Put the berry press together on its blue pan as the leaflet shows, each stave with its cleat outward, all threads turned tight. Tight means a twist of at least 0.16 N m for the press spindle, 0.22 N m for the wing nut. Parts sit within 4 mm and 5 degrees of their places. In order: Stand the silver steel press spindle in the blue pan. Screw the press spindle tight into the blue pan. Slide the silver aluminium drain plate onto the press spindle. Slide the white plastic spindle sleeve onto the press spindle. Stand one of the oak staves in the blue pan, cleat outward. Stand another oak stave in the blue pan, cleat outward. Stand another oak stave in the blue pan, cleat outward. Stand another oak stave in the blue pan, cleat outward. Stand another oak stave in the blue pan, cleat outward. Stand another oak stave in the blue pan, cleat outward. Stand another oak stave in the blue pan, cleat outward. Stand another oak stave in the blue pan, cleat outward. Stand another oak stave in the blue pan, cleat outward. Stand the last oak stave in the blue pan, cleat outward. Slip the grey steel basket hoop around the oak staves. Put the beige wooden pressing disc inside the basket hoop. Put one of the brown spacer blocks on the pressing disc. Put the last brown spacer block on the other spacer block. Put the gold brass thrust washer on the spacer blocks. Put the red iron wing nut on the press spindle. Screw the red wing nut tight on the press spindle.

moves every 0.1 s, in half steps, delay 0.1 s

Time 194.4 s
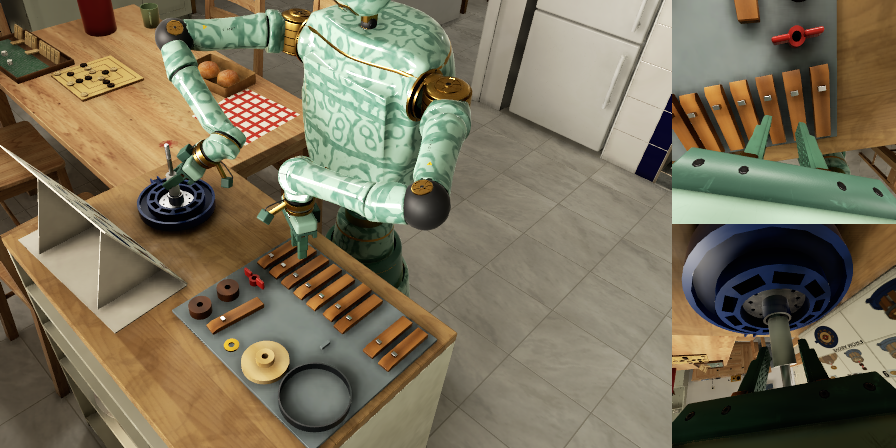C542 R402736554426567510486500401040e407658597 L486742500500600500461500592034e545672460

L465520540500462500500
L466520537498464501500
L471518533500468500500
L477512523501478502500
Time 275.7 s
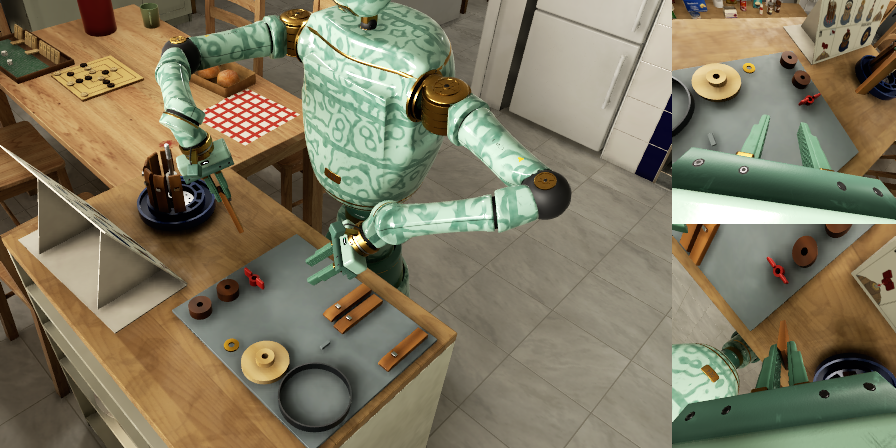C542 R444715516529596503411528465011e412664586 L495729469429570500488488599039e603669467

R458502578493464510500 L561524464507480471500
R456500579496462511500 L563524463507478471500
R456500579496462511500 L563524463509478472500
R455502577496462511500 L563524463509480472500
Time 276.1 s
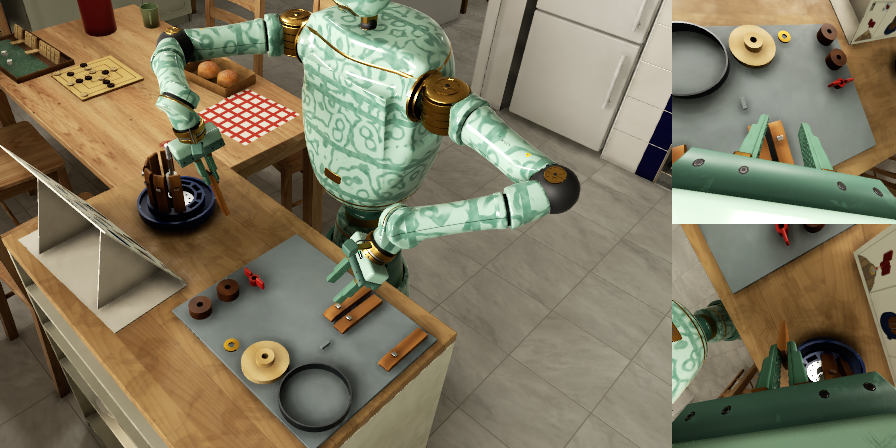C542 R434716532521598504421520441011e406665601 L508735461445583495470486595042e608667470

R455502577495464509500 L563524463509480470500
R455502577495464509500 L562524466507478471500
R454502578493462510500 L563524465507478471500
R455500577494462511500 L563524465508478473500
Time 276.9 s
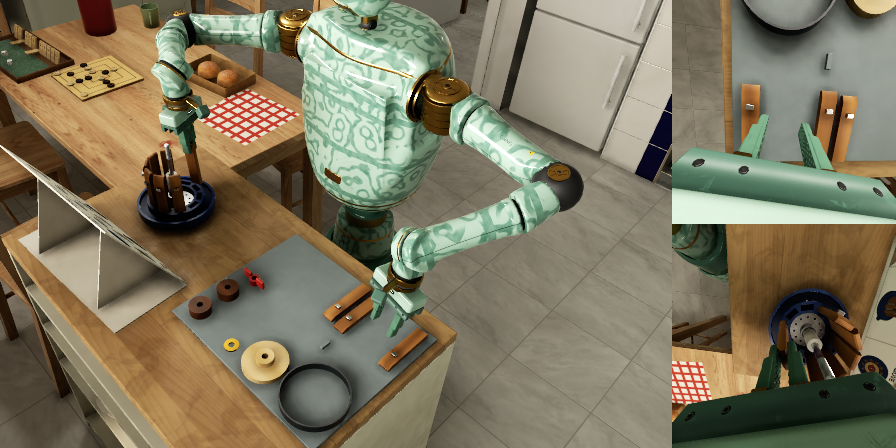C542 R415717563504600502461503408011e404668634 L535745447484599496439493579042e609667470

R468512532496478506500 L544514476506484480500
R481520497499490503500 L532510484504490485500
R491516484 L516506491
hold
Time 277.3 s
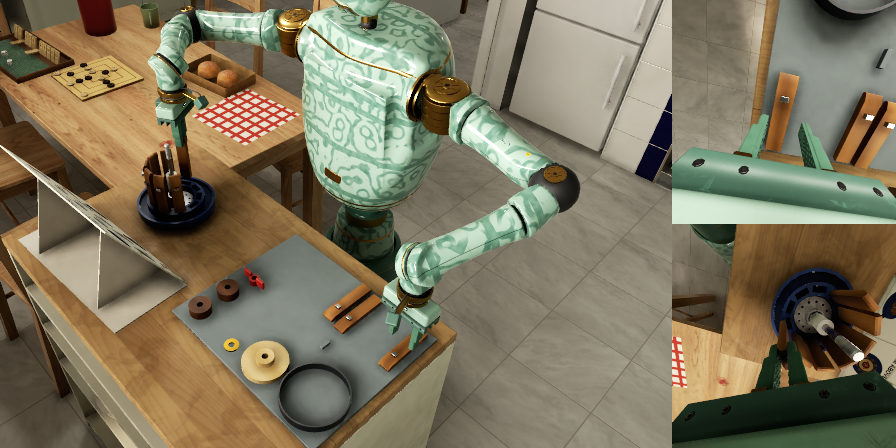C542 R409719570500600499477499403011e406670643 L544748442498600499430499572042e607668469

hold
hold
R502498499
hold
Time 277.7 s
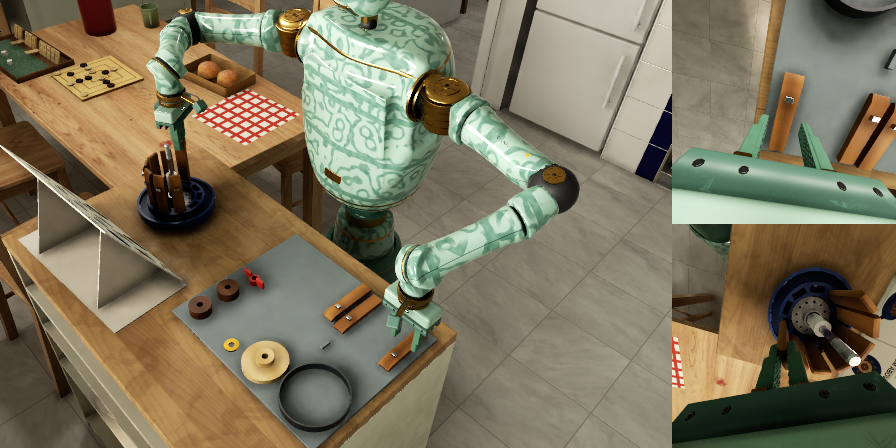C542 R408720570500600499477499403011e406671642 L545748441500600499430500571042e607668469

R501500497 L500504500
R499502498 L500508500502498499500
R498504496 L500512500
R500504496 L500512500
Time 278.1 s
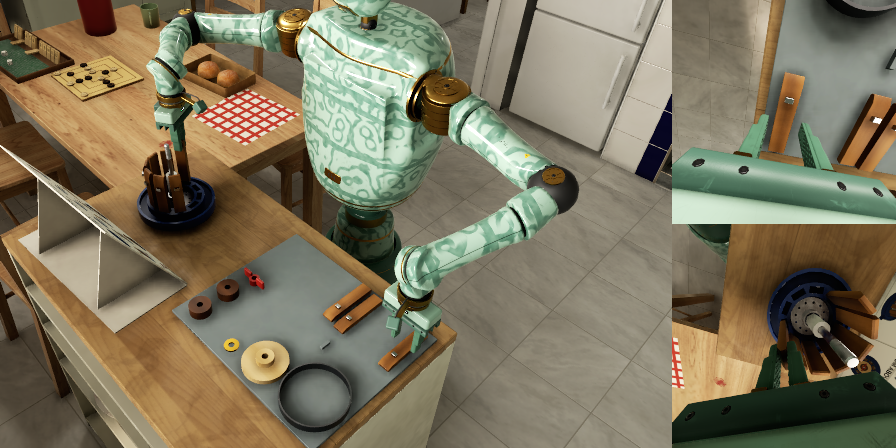C542 R408720569500600499476499403011e406671642 L545749441500600500430500571042e606668469

R501506497 L501510502e494496496
R500508500 L501508502
R500510500 L500508500
R500510500 L500508500
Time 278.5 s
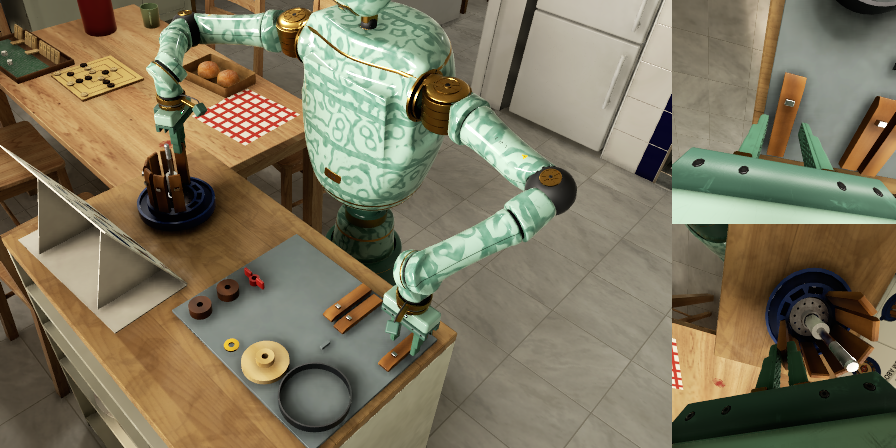C542 R408722568500600499476499403011e406672641 L544751441500600500429500571042e605668468

R500510500 L500508500
R500512500 L500508500
R500512500 L501508502
R500510500 L500506500
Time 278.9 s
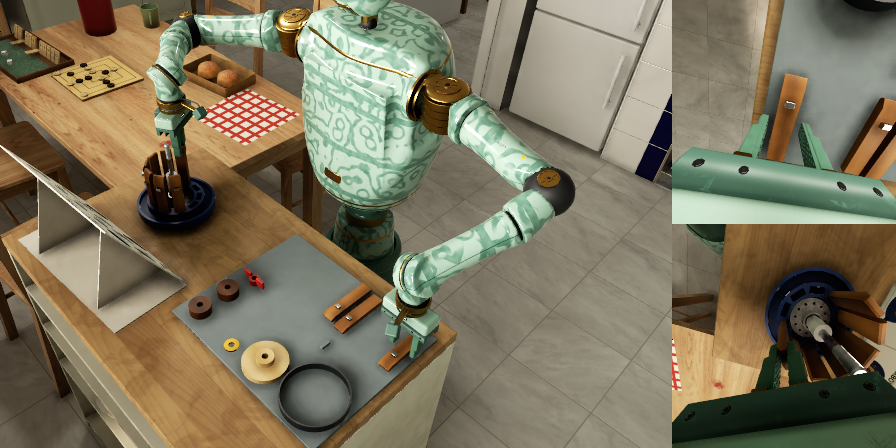C542 R408724568500600500477500403011e406673641 L544753441500600500429500571042e604668468

R500510500 L500506500
R500510500 L500508500
R500510500 L501508502
hold
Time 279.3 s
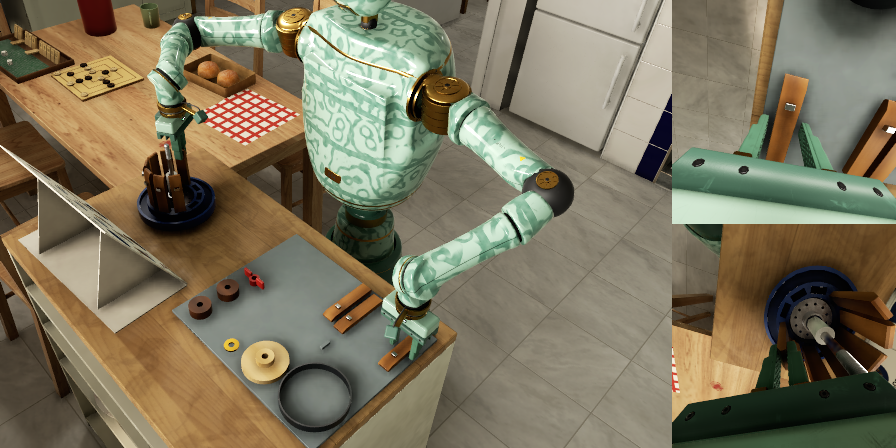C542 R408726568500600500477500403011e406674641 L544755441500600500429500571042e604669468

hold
R500502500500500500513 L500500500500500500460
L500500500500500500460
L500500500500500500473
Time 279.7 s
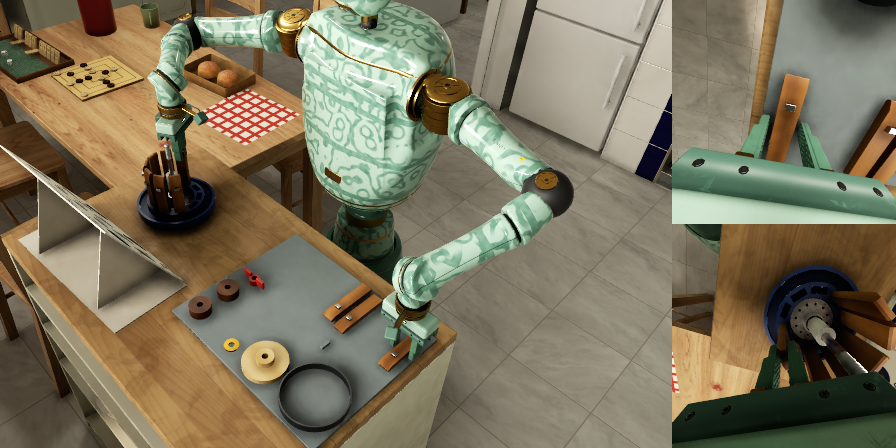C542 R408727568500600500477500403024e406674641 L545756441500600500429500571027e604669467

hold
hold
R501486502 L498486501500502500500
R501466502 L497468503499502503500
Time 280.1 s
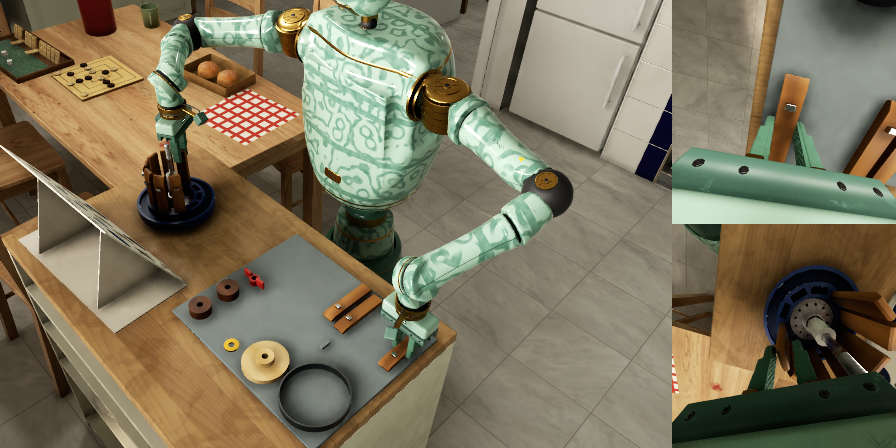C542 R408728568501600500477500403024e406674641 L544756441500600500429500571026e604669467

R502444499499506498500 L479460512498506510500
R503428501503514497500 L454466525495514518500
R509428490504522494500 L436474533492520526500
R519440474505530491500 L431476537491522530500
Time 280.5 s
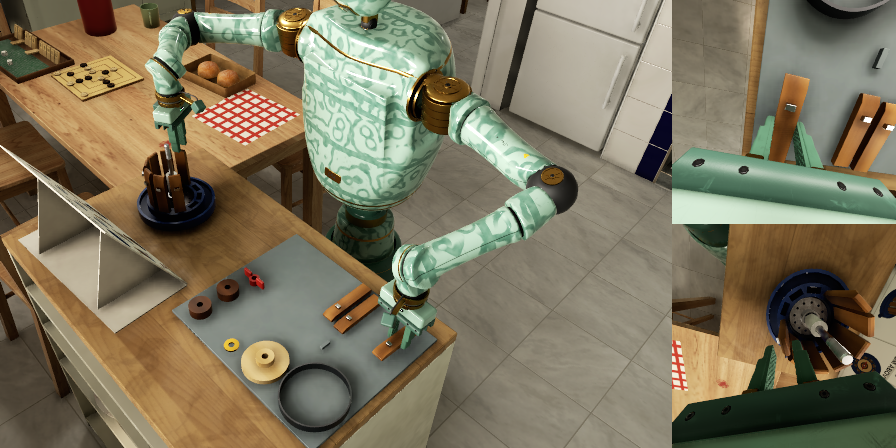C542 R408717568501600500472500404024e405669641 L540749444494600498433497575026e606668469

R531458456506536489500 L429476538491522530500
R540474438508538488503 L428474539491524530500
R546486427509538490500 L426474540490524533500
R550494421507538490500 L428474539490522533500
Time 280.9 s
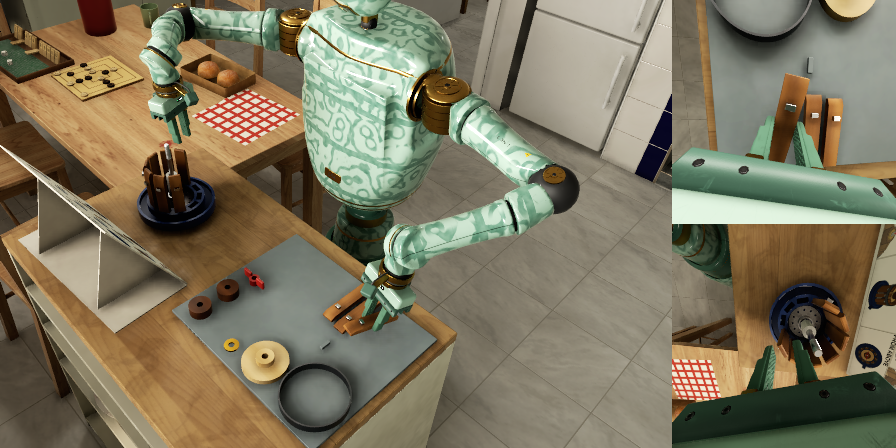C542 R414708560509600503450507414027e403663630 L525744451473596494448490585026e607668469

R553496422507536490500 L428474541491522530500
R553496422506536489500 L428472541491524530500
R550498421504536489500 L429474542491524530500
R553496417504538489500 L429472542490522533500e480500489
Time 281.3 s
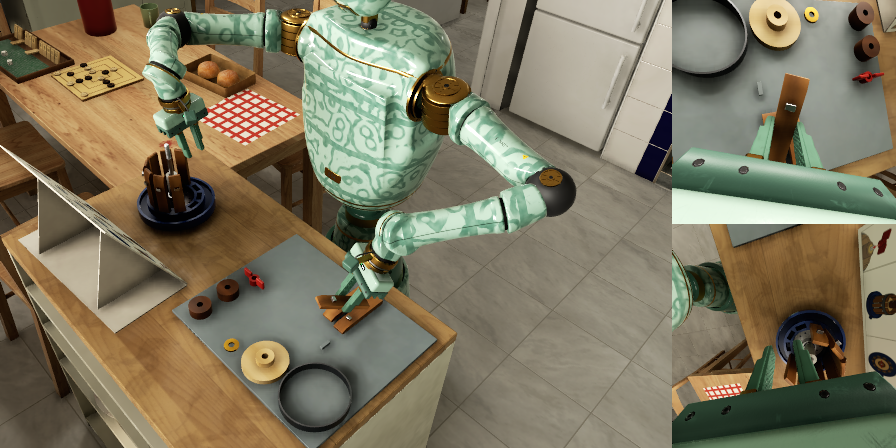C542 R424707544517598506430516431027e403659612 L510739459452588495465487593026e605669468

R553496417505538491500 L431472542492522532500e477502488
R553496417505538491500 L428470541492524532500
R551498418504538489500 L429472542491524530500
R551498418504538489503 L430472544490522531500
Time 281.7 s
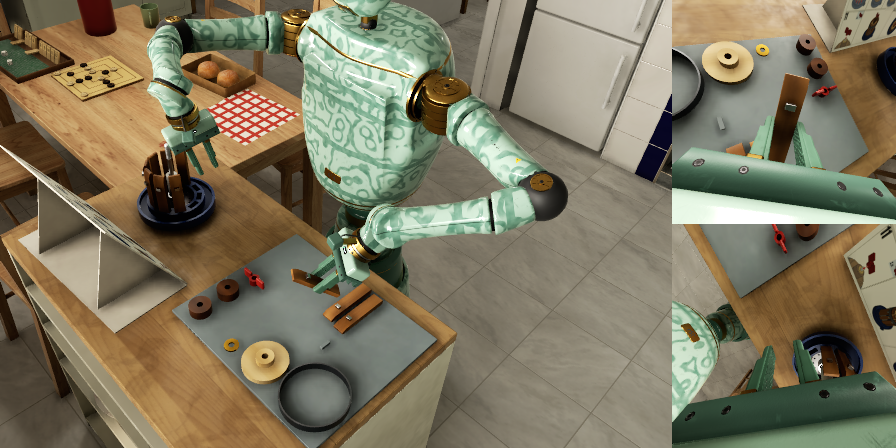C542 R436706526525597505415524453027e408657595 L495733468433575499484487598026e600670465

R551496418504536489500 L432470543490522533500
R553496417504536489500 L432470543492522532500
R553496417504538489500 L433470541491522530500
R551496418504538489500 L435472540491522530500
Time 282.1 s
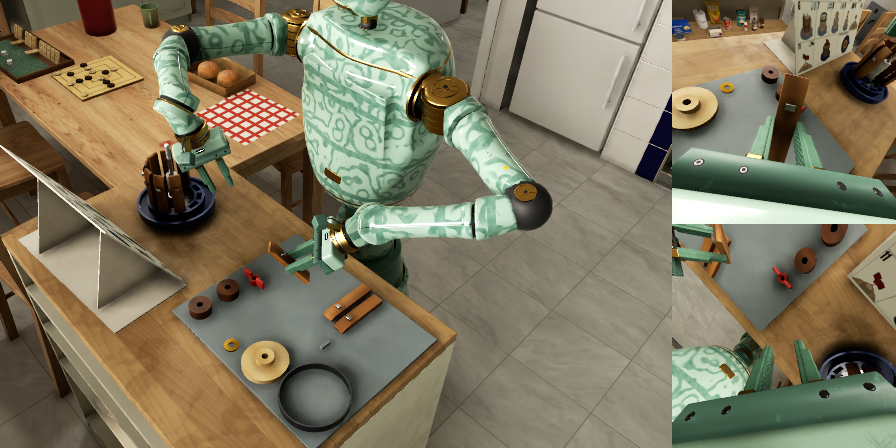C542 R446706509533594501408533478030e415656580 L480728477419559507502492600026e593674463

R548496417504538489500 L444476536492518526500
R549496419505536491500 L459482527494514520500
R543498430503532492500 L477488517497508512500
R532498449502524495500e537514466
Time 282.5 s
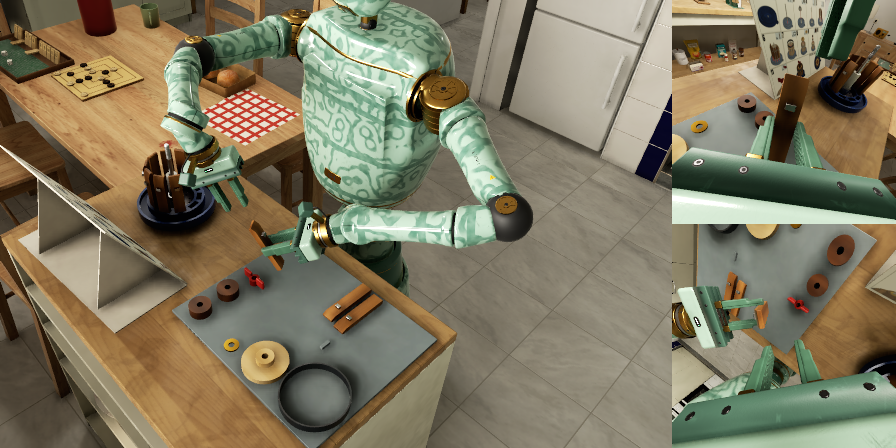C542 R457705493540592496408540505030e426657567 L469723484412544515516499599026e586679461

R517498470500514496500e522516479
Re508510492
hold
R500500500498500501500
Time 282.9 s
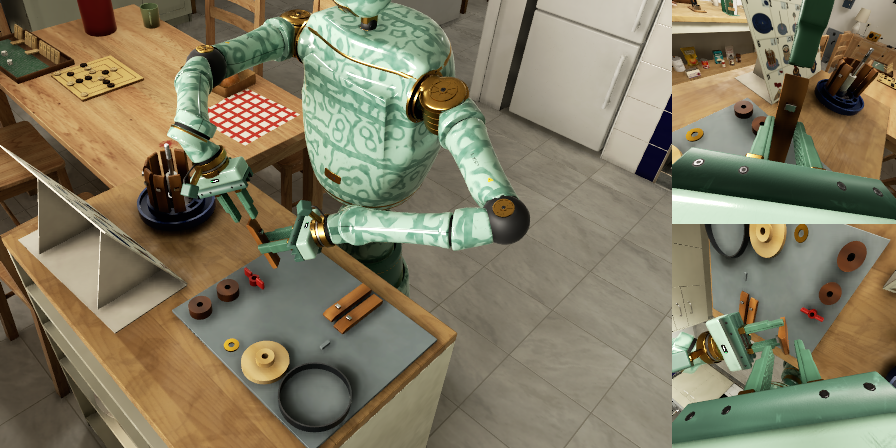C542 R462705485542590493411543516030e432659561 L468722485411542516518500598026e585680461

hold
R501500502500500500494
R505510502
R513526501
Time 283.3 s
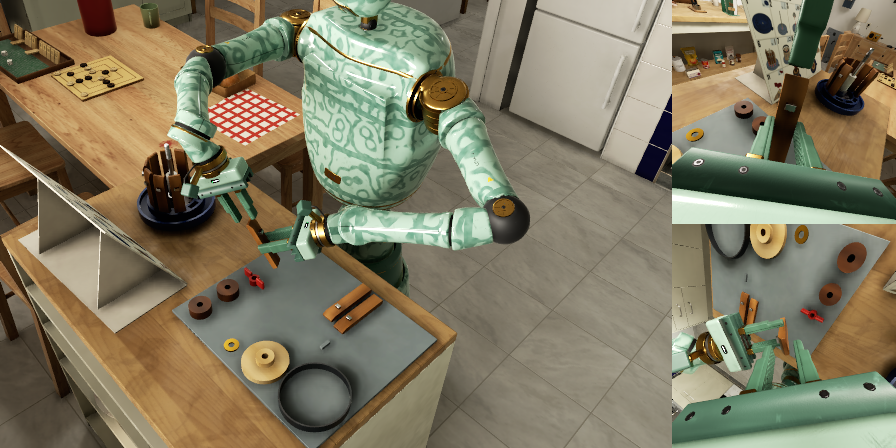C542 R462705485542591493411543516024e432659561 L468722485411542516517500598026e585680461

R519536498
R519540498
R514528498
R506512499
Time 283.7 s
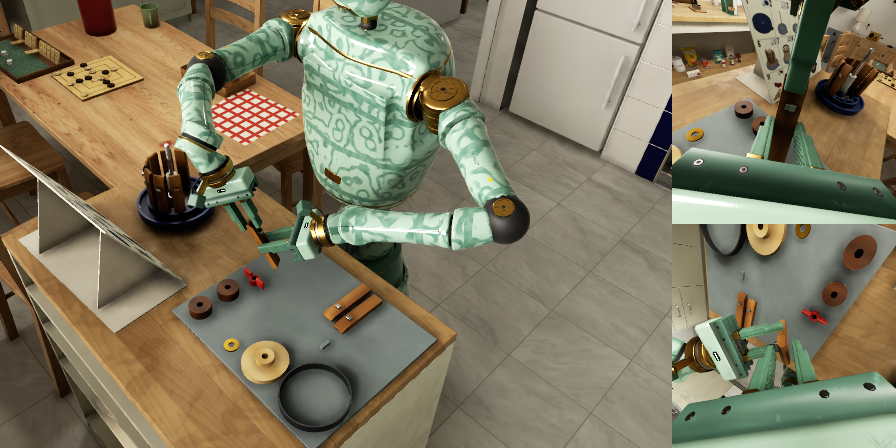C542 R464711485542590493411543516024e432663561 L468722485411542516517500598026e585680461

hold
R501500502500500500476
hold
hold
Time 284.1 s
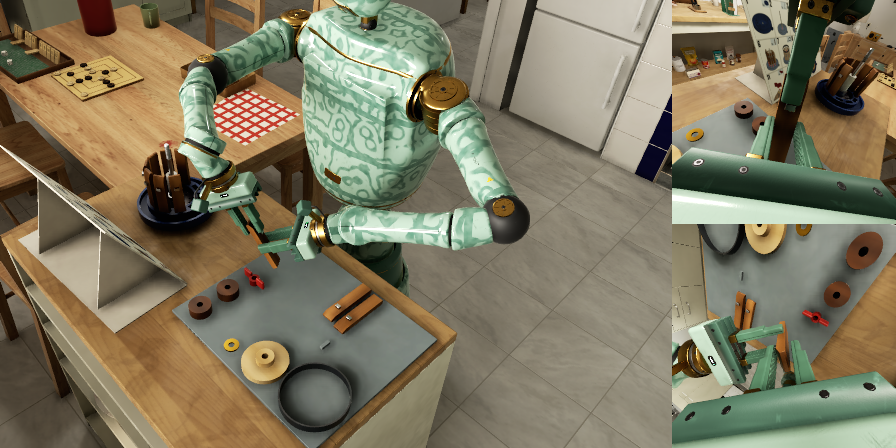C542 R466713485542590493411543516011e432664561 L468722485411542516518500598026e585680461

hold
L500498500499500498513
hold
hold
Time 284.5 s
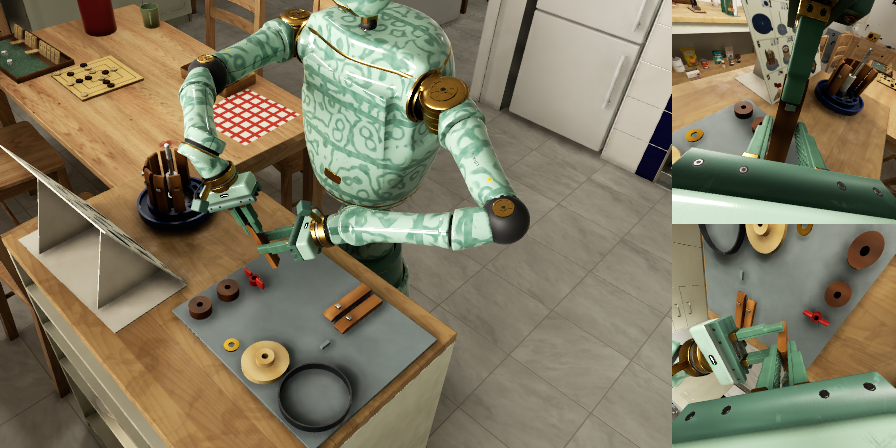C542 R465714485542590493411543516011e432664561 L468722485411542516518500598040e585680461

R492502506500498500500 L513496501
R475508513500496500500 L531488497
R462508539500490504500 L542492492501494493500
R457504570498482510500 L542506490505486482500
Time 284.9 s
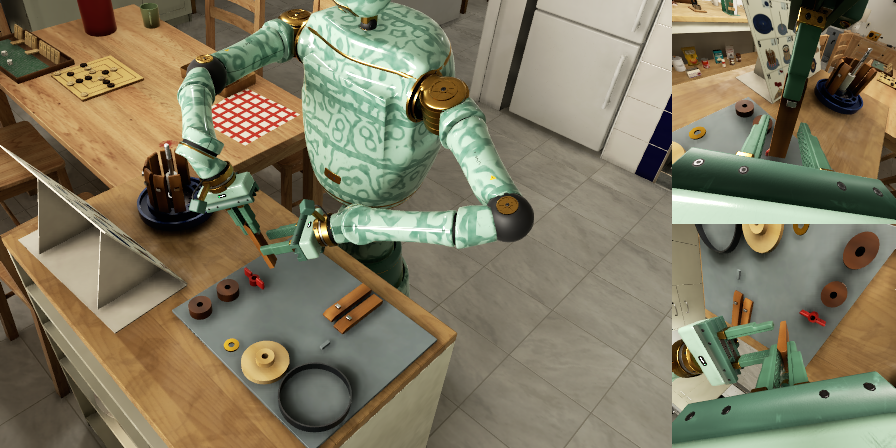C542 R463715486542590494411543515011e431664562 L470721484411543516518500598039e588678462

R453502591496474515500 L539518489508480474500
R450502599496470515500 L536524488509478472497
R449502602498468514500 L536528488509478470500e504486500
R451502601498470514500 L536530488509478470500e499486498
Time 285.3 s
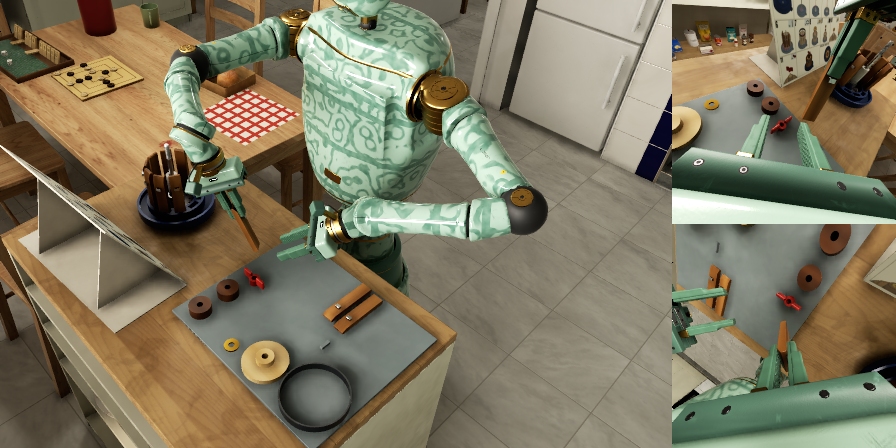C542 R453716502534594496406534499011e418664575 L479724482417555508505493600036e593676463

R451502601498470516500 L536528488509478470500
R451502601498470516500 L539528489510478469500
R450500599498470514500 L539528489510478469500
R450500599498470514500 L540528491508476468500
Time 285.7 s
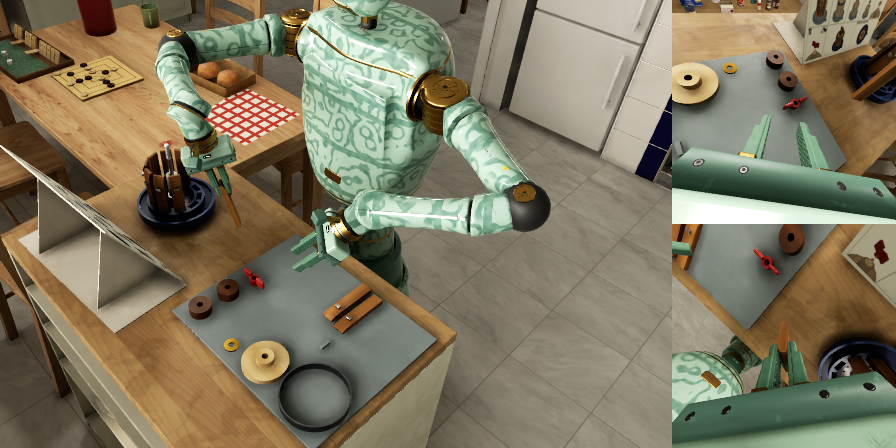C542 R443716523524597500405523477011e408663592 L487730479430572500486487598036e593673463

R450500599498470516500 L538526492508476468500
R450502599498470516500 L538526492509478470500
R450502599498468514500 L539528489510478469500
R450502599498470514500 L540526491509478470497
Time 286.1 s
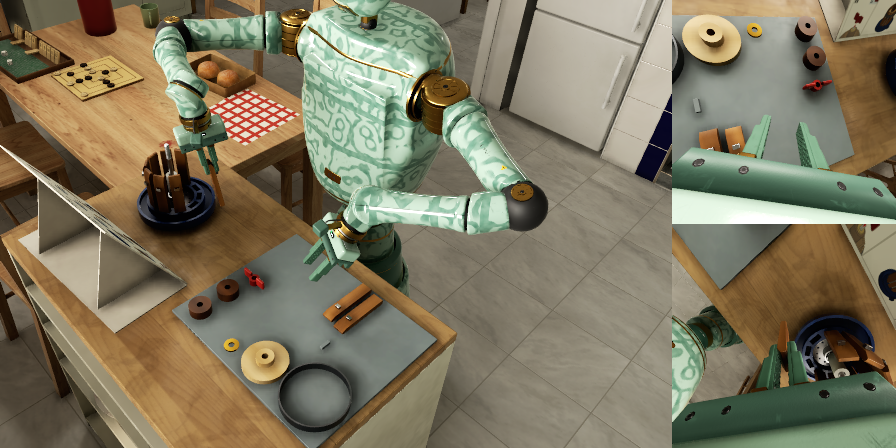C542 R432716543513599501410512457011e403663612 L495736477448585495467486593036e592673462

R451502596498470514500 L540524491509476470500
R451502592498472516500 L540524491509476470500
R456508563499478512500 L541526493510476467500
R462518523501488506500 L541524493510478467500
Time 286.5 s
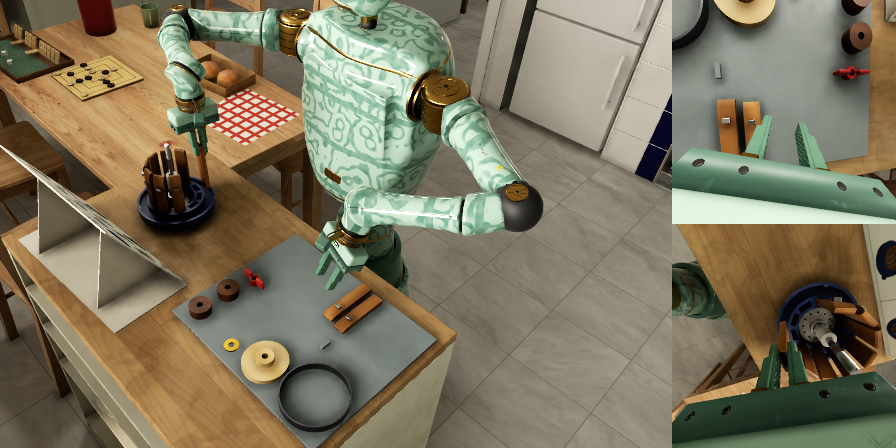C542 R422717562503600499421502439011e403664633 L503741475468595494449488585033e589672461

R475518498 L540524491509478470500
R489508494 L538524492509478472500
L533518496508482474500
L525512498504486481500
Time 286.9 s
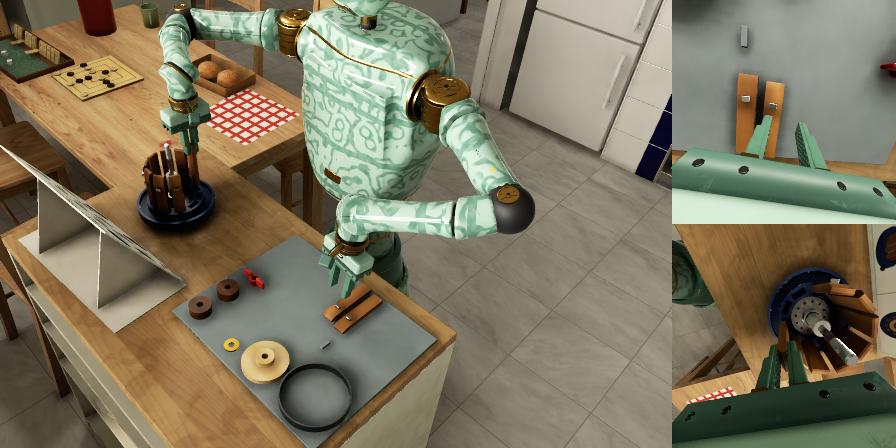C542 R416720564500600500424500435011e404666636 L511747473490600497434496575033e585673460

L514506498501492488500
hold
R502500499 L502500499
hold
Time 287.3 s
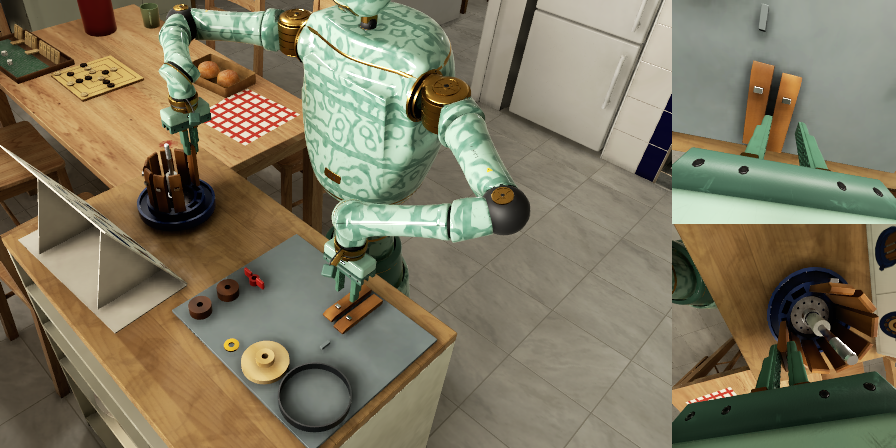C542 R416720564500600500424500435011e404666636 L515748473500600499429500571033e583673460

hold
R500500500 L501502502
R499502498 L503506501502500499500
R499504498499502498500 L503510501502502499500e497498499
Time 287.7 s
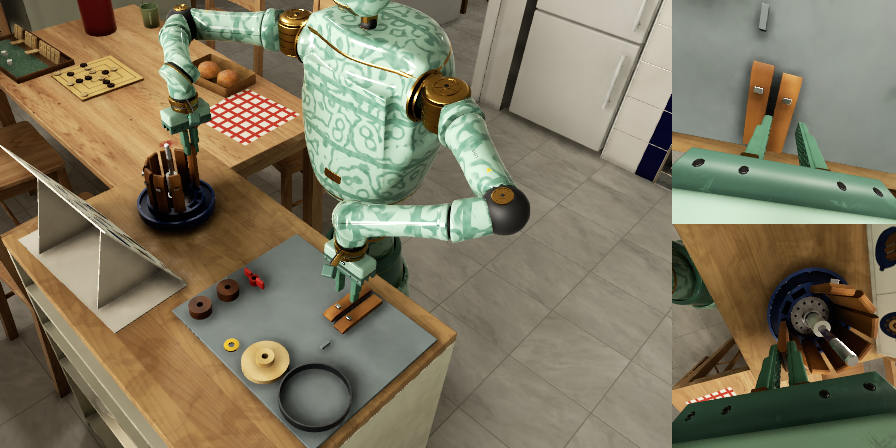C542 R416720564500600500424500435011e404666636 L515749473500600499430500571033e583673460

R499506498 L503512501e497498499
R499506498 L503512501
R502508499 L503510501
R502510499 L500508500
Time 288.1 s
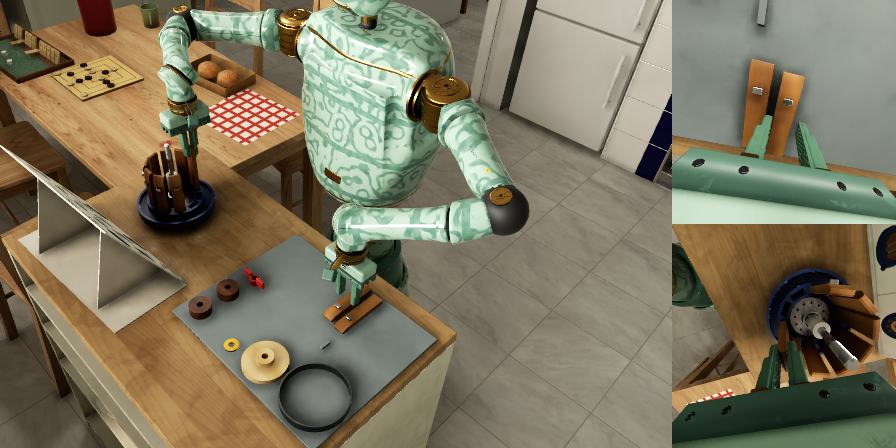C542 R416721564501600499423500436011e404667636 L515751473500600500430500571033e583673460

R500512500 L500506500
R500510500 L500508500
R501510502 L501508502
R501510502 L501508502
